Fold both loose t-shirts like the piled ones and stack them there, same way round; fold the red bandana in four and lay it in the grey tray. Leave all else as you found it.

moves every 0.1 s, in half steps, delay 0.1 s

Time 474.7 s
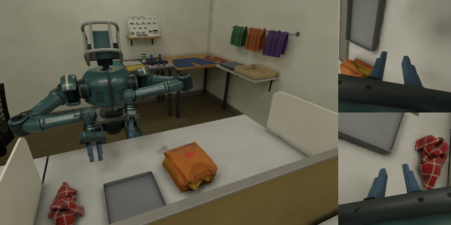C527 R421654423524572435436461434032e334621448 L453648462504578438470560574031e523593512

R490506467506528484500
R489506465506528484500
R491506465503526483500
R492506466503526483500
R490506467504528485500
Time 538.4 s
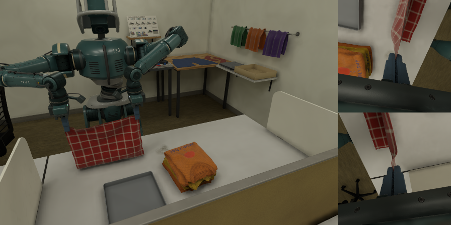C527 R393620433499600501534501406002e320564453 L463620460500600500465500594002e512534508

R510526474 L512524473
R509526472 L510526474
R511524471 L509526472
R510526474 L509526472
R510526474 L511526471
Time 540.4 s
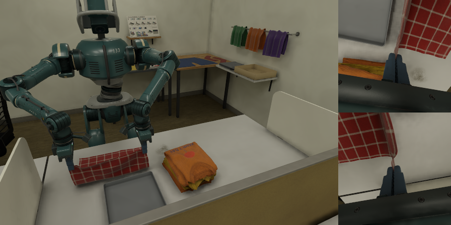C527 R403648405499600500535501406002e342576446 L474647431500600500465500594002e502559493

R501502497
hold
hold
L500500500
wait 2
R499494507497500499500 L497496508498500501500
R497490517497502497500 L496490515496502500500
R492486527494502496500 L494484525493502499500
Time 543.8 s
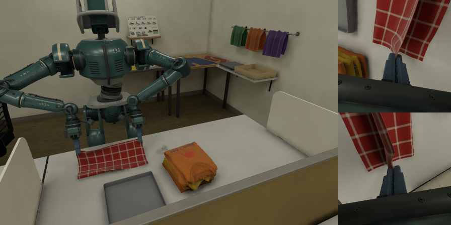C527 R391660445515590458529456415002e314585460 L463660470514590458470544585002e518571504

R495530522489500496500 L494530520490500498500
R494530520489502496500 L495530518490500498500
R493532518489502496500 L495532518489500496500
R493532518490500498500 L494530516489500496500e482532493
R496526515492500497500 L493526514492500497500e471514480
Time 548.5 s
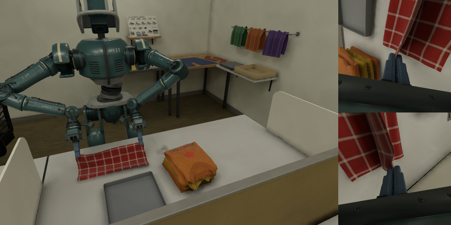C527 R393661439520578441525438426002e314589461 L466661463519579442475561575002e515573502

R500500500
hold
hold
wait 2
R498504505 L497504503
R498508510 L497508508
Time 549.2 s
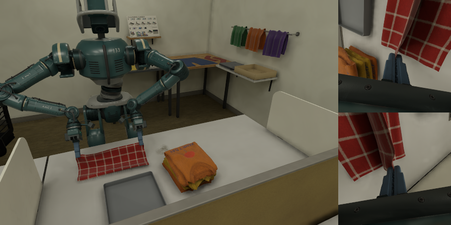C527 R393662439520578441525438426002e314589461 L466662464519579442475561575002e515573502

R496512515 L496514515
R495514518 L494516520
R493516518 L492518521
R493516518 L493516518
R496516519501500502500 L493516518
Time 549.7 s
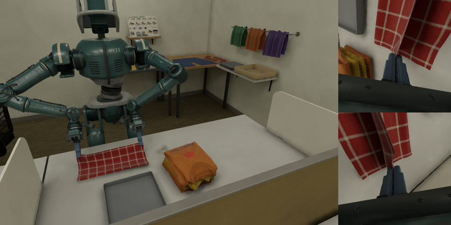C527 R391665444520579441525438426002e313591463 L464666468519579442475561575002e514577502

R496516519 L495516518
R493516518 L495516518499498498500e484510489
R493516518 L495516518e476500480
R493516518 L494516516e472494477
R494516520 L495516518e472492477
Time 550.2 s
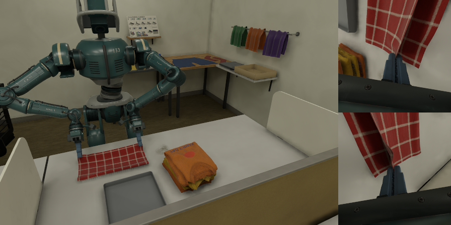C527 R390670449519579442526439425002e313594464 L462670473520579442475562575002e511580500

R494516520 L495514518e470490476
R495516518 L497514517500500500500e469494479
R495514513 L497512512e475494483
R496512511 L498508510e483500490
R499506507 Le491500495
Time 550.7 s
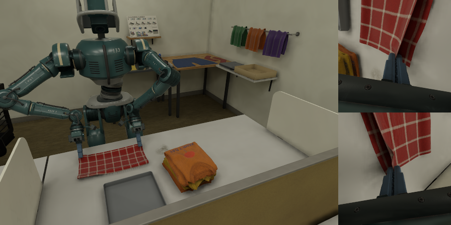C527 R389674453519579442526439425002e314597465 L461673477520579442475562575002e503579495

hold
L500500500
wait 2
R499500498500500500507 L500500500500500500510
R499498498 L500500500500500500507
hold
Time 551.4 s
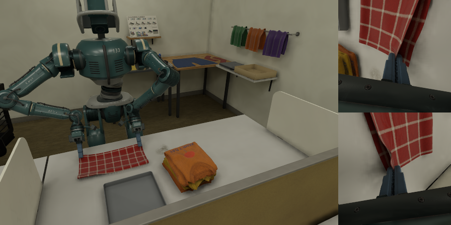C527 R388674454519579442526439425007e314598466 L461674478520579442474562575006e502579494

L500498500
R500500500500500500506 L500498500500500500506
R500498500
hold
hold
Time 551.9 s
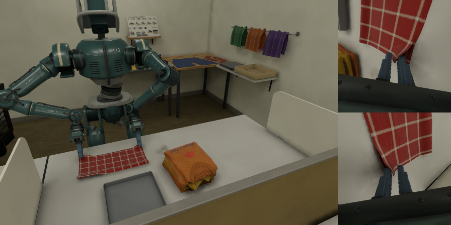C527 R388674454519579442526439425013e313597466 L461674478520579442474562575013e502579494

R500500500500500500504 L500498500500500500505
R499498503
L499498503
R498496505 L498496505
R498492505500500500505 L499492507500500500505
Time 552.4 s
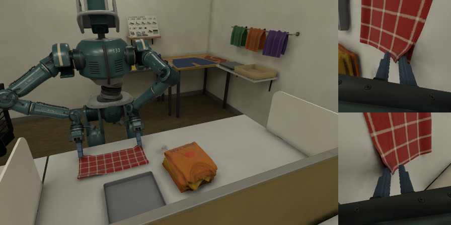C527 R388673454519579442526439425017e313597466 L461673478520579442474562575018e502578494

R497486508 L497486508
R496482511500500500503 L495482509
R495476509 L497476508
R498472505 L498472505500500500505
R500470504 L497470503
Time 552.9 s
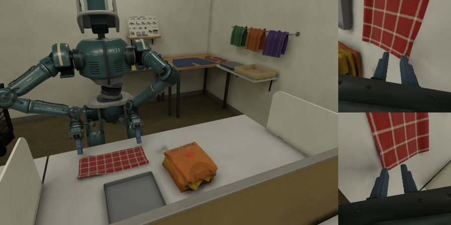C527 R387669456519579442526439425025e311596466 L460669480520579442474562575023e503577494

R499474503e494486496 L499474503
R500484500e498488495 L503484501
R500496500500500500503
L500500500
hold
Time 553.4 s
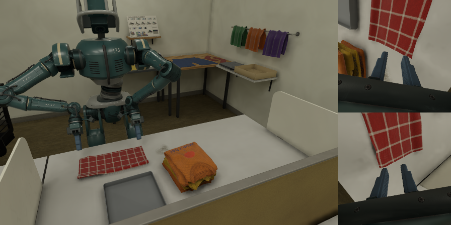C527 R387664457519579442526439425025e310593466 L460664480520579442474561575028e504573494

hold
hold
hold
hold
R502498499503504497500 L499498494502506499500
R504496500505512496500 L500496485506514499500e516478506
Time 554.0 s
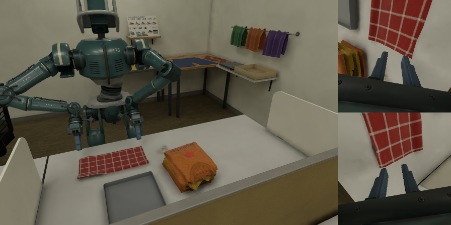C527 R387664457519579442526439425028e310593466 L460664480520579442474561575028e504573494

R507494501508518494500 L502494475510520498500e526476515
R508492503510522493500 L501492473513524499500e533474520
R510492502509526491500 L498492470513528499500e533472520
R510494502509526491500 L498494470513528499500e528478518
R512494503509526491500 L495494469514528496500e524482515
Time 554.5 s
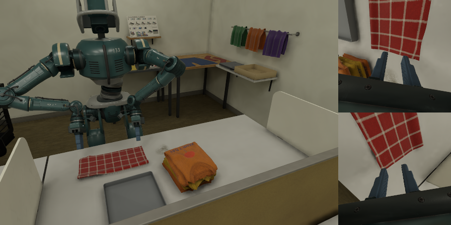C527 R389663457515582445509443418028e313595465 L460662475511584446490555583028e510567498

R512494503511526491500 L494494472514528496500e515484513
R515494504511526491500 L494496472514528498500e510480509
R515498504510524493503 L494498472514528498503e508486508
R517498503510524493500 L492496473513528499500e502488504
R517498503509524491500 L491498475513528499500e501492502
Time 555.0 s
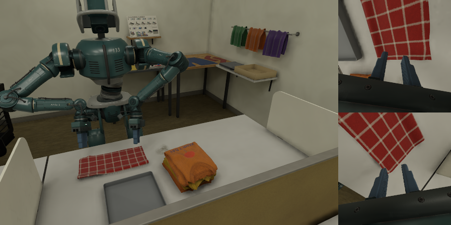C527 R393661458509586450484452414029e318598463 L459661467500590456514544589028e514562500

R519498504509526491500 L489498474514528496500e493488494
R519502504509526491500 L489502476514526496500e487494490
R520502506511526491500 L489502474514528498500e487494490
R523500507511524491500 L486502473513528499500e487502490
R527500506509524491500 L483502472512528497500e484506488
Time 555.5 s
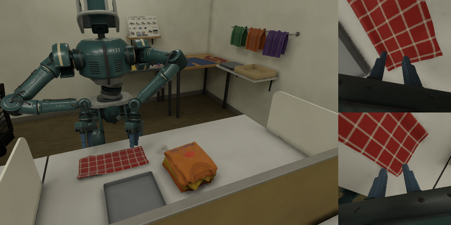C527 R397661459505590456463461416031e324602462 L456661461494594467535533588031e512560499

R527502508509524491500 L482502473514528496500e486514489
R529502507510526493500 L479502472514528498500e484520488
R532504508512526492500 L478504475514528498500e484524488
R532504508511526491500 L477502473513528499500e477524484
R532502508509524491500 L477502473512528497500
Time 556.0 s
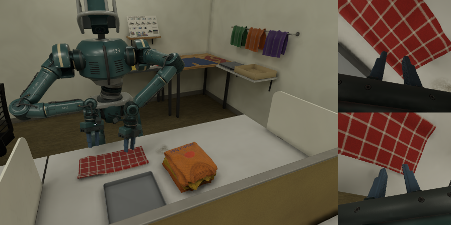C527 R405662461502594465439474425031e332608461 L451662453489598482559521578031e508564496

R533504510509524491500 L475504474514530496500
R535504509509524491500 L474504476514530496500
R534504507509526491500 L472504477513528499500
R534504507511526491500 L473506479513528499500
R534506507511524491500 L471506480512528497500
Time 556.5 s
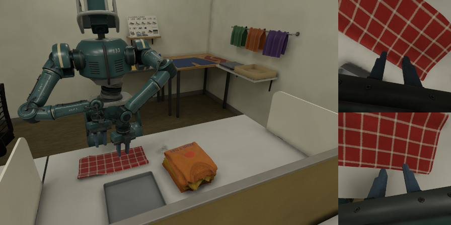C527 R414663463502596473422485440031e339613463 L444662446489599498578510562031e498570491

R532508508509524491500e525512506 L470508483512528497500
R535518509509526491500e526516508 L466520482514528498500
R535530509509524491500 L466532482513526499500
R525540506508520492500 L474540490510522498500
R512542503506514493500 L487542495505516498500
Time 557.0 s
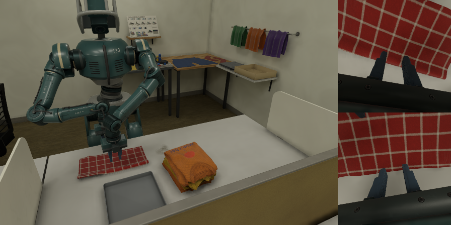C527 R423667466505598482409497459031e346618465 L436667441492599513591502541031e483579486

R505540502 L497542499
R503534501 L501534497500502500500
R502520499500500500500 L501520497
R500506500
L500500500
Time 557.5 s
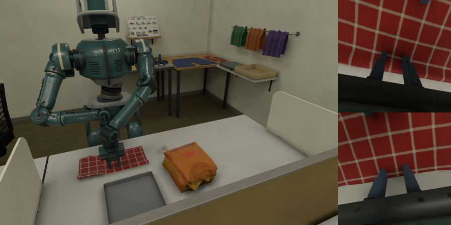C527 R425676466506598484406500465031e347621469 L434676440494598516594500535031e475587487

hold
hold
hold
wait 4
R500504500 L500504500
R500508500 L498508501
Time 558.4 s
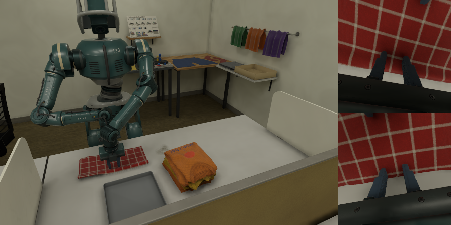C527 R425676466507598484406500465031e347621469 L434676440494599516594500535031e475587487

R500510500 L498510501
R499510498 L499510503
R499508498 L499508503500500500497
R501508497 L499510503500500500509
R501508497500500500497 L499508503
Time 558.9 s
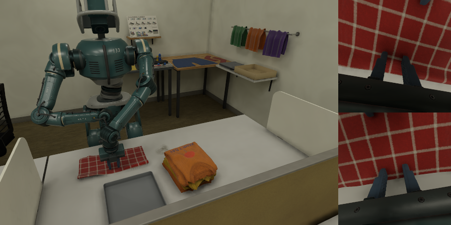C527 R425678466507598484406501465031e347622469 L434677440494599515594501535029e474588487

R499506498
R499506498500500500490 L501506502
hold
R500506500500500500509
hold
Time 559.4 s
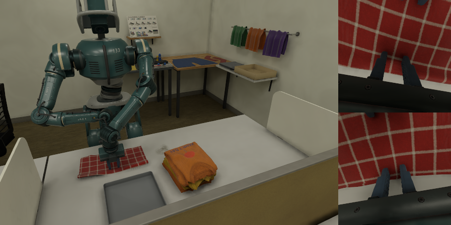C527 R425678466507598484406501465022e347622469 L434677440494599515594501535030e474588487

hold
R497506499
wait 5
R497506499499502503500 L501506502502500499500
R497506499499502503497 L501506502502500499497
hold
hold
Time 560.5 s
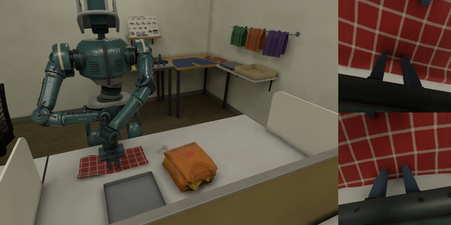C527 R425678466506598483406500465028e347622469 L434677440494599516594500535029e474588487

hold
R497508499501500502496 L501508502502500499497
hold
R497506499 L501506502
hold
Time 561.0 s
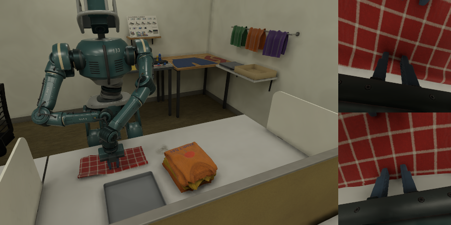C527 R425678466506598483406500465024e347622469 L434677440494599516594500534025e473588487

R497506499500500500497 L501506502500500500496
hold
L503506503
hold
R497508499501500502496 L503506501502498499497
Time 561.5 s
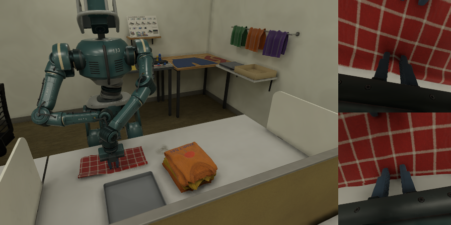C527 R425678466507598483406500465022e347622469 L434677441494599516594500534021e474588487

hold
R497506497 L501508502
hold
R497506499499500503497 L501506502500500500496
hold
hold
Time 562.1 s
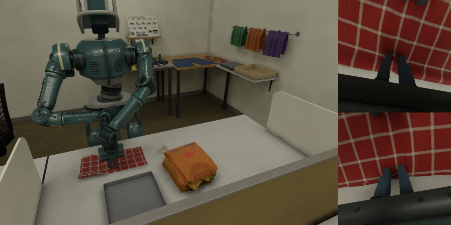C527 R425678466506598484406500465016e347622469 L434677441494599516594500535015e473588487

R497508499
R497508499500500500495 L503506501502500499495
hold
R495506498 L501508502
L501508502500500500500
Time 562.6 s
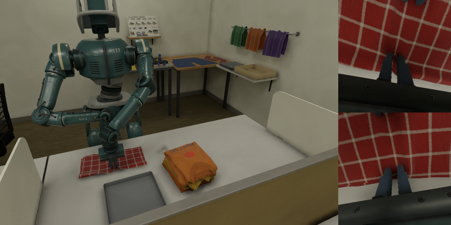C527 R426678466507598483406500465012e347622469 L434677441494599516594500535011e473588487

R496508500501502502496 L503506501500500500497
hold
hold
hold
L503508501500500500497
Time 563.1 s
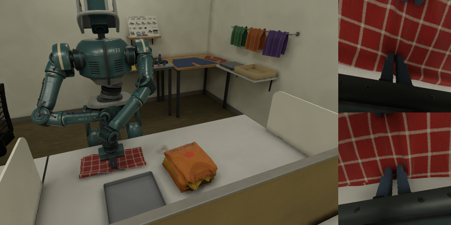C527 R425678466506598483406500465011e347622469 L434677441494599516594500535007e473588487

hold
L503506501502500499505
hold
hold
R497506499
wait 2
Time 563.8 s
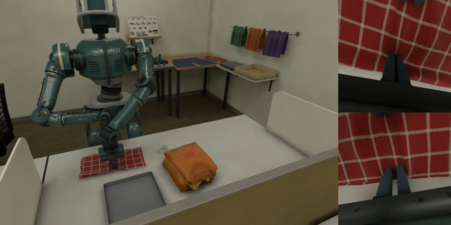C527 R425678466506598483406500465011e347622469 L434677441494598516594500534003e473588487

hold
R498508501
hold
hold
hold
R496506500
hold
hold
R498508501
hold
hold
L500508500
hold
hold
L502506499
hold
R498506501
hold
hold
hold
R497508499
hold
hold
R498506501
hold
R498508501
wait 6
R497506499
hold
hold
hold
R498508501
hold
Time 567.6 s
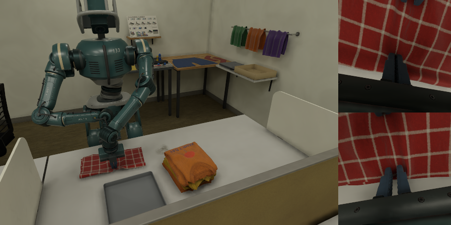C527 R425678466506598483406500465010e347622469 L434677441494598517594500534003e473588487

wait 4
R498506501501500502495 L500508500500498500495
hold
R497508499500500500495 L503506501
hold
hold
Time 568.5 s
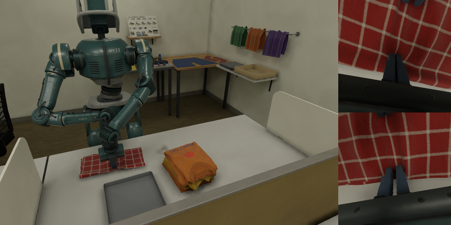C527 R425678466506598483406500465008e347622469 L434677441494598517594500535001e473588487

R496506502
hold
R496508500
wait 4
R500500500500500500500 L500500500
hold
hold
hold
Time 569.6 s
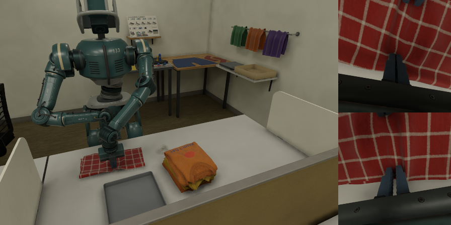C527 R426678466507598483406500465008e347622469 L434677441494598517594500535001e473588487

R500500500 L500500500
hold
hold
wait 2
R500506500500500500503 L502502499500500500510
R497510499501500502500 L502506499500500500508
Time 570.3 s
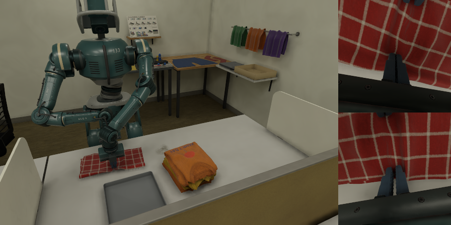C527 R426677466507598483406500465007e347622469 L434677441494598517594500535001e473588487

R496512500 L502506499
L501506502500502500497
hold
L503506501500500500505
R498508501501500502503 L501506502500500500509
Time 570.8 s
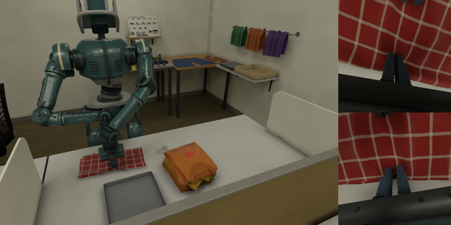C527 R425678466507598483406500465011e347622469 L434677441494599516594500534004e473588487

hold
hold
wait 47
R497506499501500502504 L500506500500500500504
hold
R498506501
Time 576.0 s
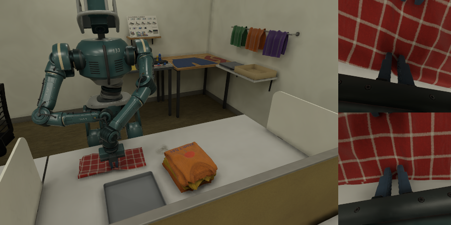C527 R425678466506598483406500465015e347622469 L434677440494599516594500535014e474588487

L499506503
R500506500500500500504 L499506503502500499505
hold
R498506501500500500505 L499506503502500499504
hold
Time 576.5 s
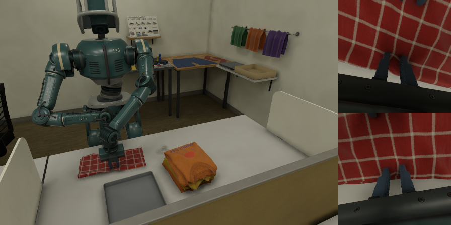C527 R425678466506598483406500465020e347622469 L434677440494599516594500535021e474588487

R500506500500500500504 L498506501500500500505
hold
R500506500501500502504 L501506502501500502503
hold
hold
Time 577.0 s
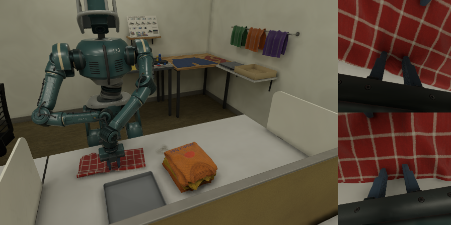C527 R425678466506598483406500465031e347622469 L434677440494599516594500535031e474588487

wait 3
R498504501 L499504503
R498498501 L499498503
R500492500 L499492503
R501484497 L500482500
R502476499 L500476500
